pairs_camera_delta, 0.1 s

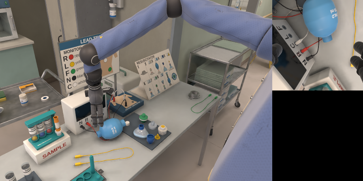R -197 110 1111, -4 71 70, 13 70 -70, 135, tips 0 -80 177, 15 78 178, -15 78 178. Base. Camera 862, 2 -86 -50

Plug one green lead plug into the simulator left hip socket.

position x=+16 y=+7 z=-6 rotation rx=+2.4 ry=-2.7 rz=-15.0 grip=+1 thumb thumb_x=+0 thumb_y=-1 thumb_z=+0 index index_x=+0 index_y=+1 index_z=+0 middle middle_x=+0 middle_y=+1 middle_z=+0 | base forward=+0 left=+0 turn_left=+0.0
